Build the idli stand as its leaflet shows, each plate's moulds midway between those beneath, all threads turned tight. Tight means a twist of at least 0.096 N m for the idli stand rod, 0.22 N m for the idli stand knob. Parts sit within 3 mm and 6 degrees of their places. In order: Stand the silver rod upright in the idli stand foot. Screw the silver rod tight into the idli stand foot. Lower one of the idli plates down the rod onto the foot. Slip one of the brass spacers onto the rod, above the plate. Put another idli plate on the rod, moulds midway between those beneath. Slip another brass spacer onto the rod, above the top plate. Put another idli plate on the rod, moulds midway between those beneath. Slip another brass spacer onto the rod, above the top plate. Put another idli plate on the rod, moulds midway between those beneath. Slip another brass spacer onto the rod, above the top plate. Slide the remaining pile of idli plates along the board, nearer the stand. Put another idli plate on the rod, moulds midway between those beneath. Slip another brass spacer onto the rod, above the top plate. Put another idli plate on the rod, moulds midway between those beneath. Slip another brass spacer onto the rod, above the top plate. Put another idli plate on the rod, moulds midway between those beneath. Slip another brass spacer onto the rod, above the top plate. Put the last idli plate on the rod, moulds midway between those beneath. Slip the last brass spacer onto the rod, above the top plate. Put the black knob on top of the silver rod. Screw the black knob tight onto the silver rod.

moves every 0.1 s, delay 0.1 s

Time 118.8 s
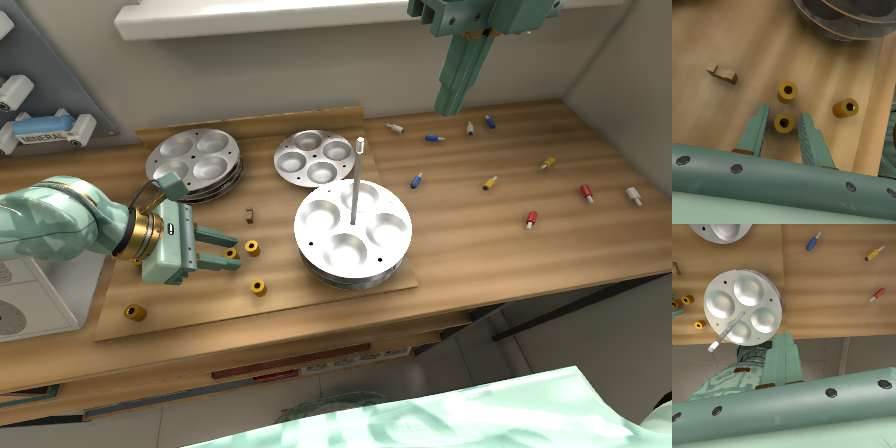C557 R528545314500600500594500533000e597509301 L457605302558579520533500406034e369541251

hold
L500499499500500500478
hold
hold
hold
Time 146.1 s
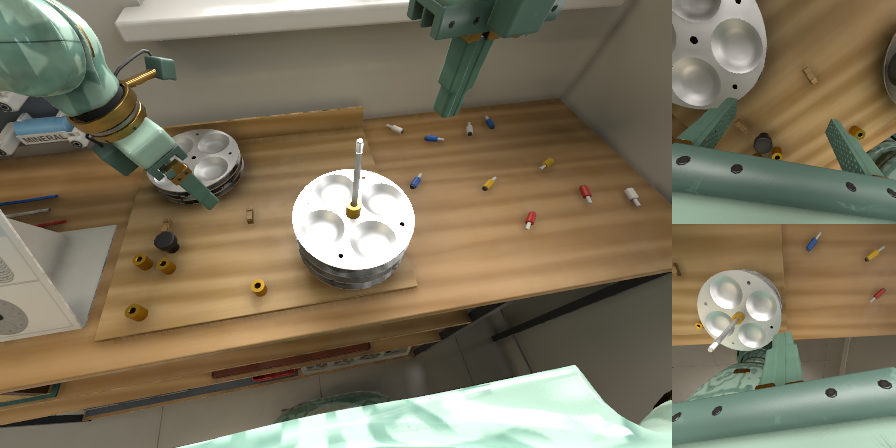C557 R529546315500600500594500533000e598509301 L441584322515598509577494437103e383515267

L461509520494490508500e508500509
L466507517495492507500e507501508
L476505512497494505500
L485503507498496504500
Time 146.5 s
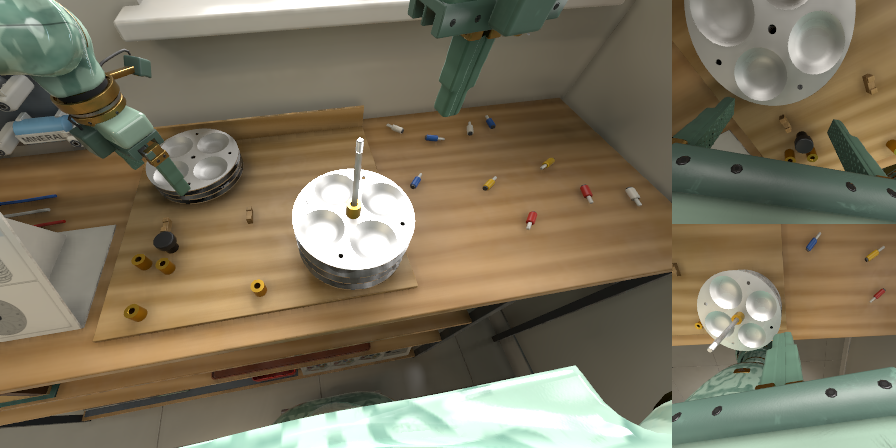C557 R529546314500600500594500533000e598509301 L424588331503600502586498449108e385515270

L493501503
hold
hold
hold
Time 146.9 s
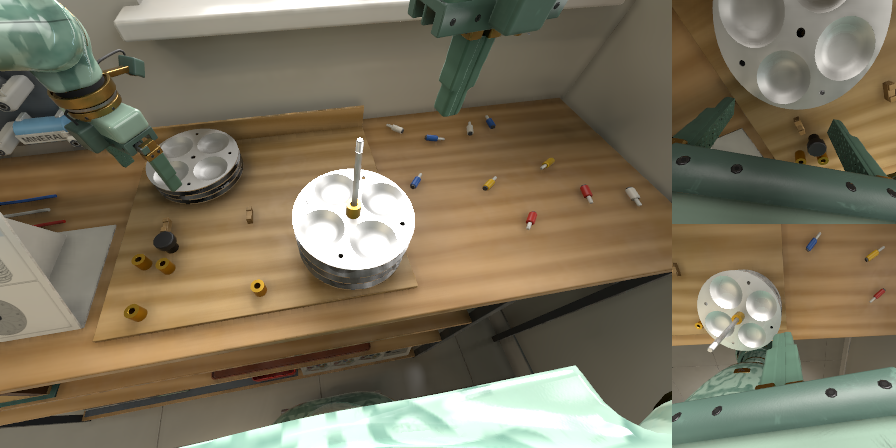C557 R529546314500600500594500533000e598509301 L420589333500600500588500452108e386515271

Le501497500
Re500500500 L500500500e506488501
Le510481501
Le511482502
